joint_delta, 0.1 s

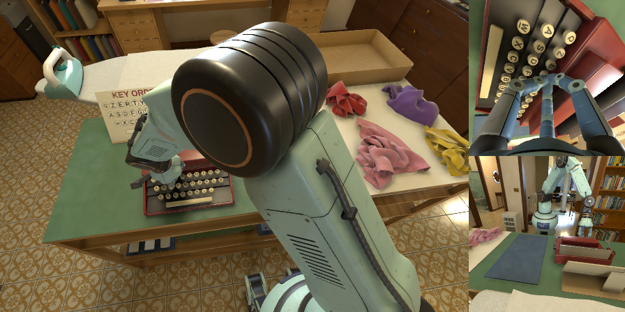R joints -45 33 104 -37 30 75, 405 352 899, 29 0 -96, 96 0 29, 0, tips 0 -5 145, 7 5 147, -6 5 147. Torso joints 277. Base. Head -8 56. Camera 41 199 1515, 55 -8 -83, -14 -99 0

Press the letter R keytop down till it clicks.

R502517494492493508500t500508496i488491492m514491492 B500500500 E500499
